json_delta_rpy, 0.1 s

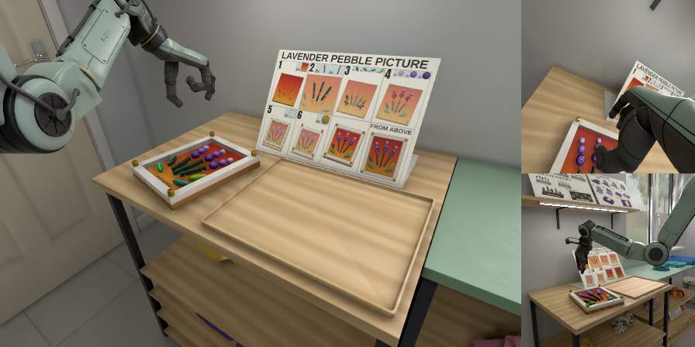R 691 96 178, 1 0 -100, 82 -58 1, 40, tips 19 16 142, 20 97 143, 8 53 89, -13 48 79. Base. Camera 50 -395 416, 77 37 -52, 40 -91 -6

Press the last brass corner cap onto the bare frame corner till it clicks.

{"arm": {"position": {"x": -6.6, "y": -1.0, "z": 4.6}}}
